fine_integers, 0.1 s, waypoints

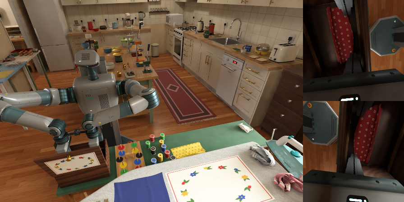R 497 -186 827, 0 0 -100, 100 -4 0, 2. L 502 -30 827, 0 -1 -100, -100 2 0, 2. Base. Camera 1237 117 1633, -82 22 -54, 27 96 -3
49659,-18644,82708,22611,21799,31,171,50231,-2962,82722,21927,-22420,106,176,0,0,0

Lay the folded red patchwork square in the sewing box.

49702,-18665,82720,22621,21800,22,0,50266,-2978,82735,22024,-22519,195,298,3,-67,-1
